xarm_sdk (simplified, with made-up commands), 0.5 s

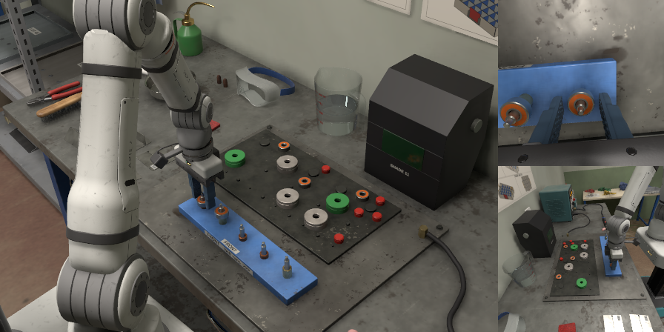R 424 202 956, 0 0 -100, 11 99 0, 40. Base. Camera -208 -612 1823, 55 57 -61, 69 -72 -5
arm.set_servo_cartesian([424.3, 201.8, 956.3, -180.0, 0.2, 173.5])
arm.set_gripper_position(308)
base.move(0.0, 0.0, 0.0)

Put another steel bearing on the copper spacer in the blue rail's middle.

arm.set_servo_cartesian([492.4, 206.1, 991.7, -180.0, 0.2, 173.5])
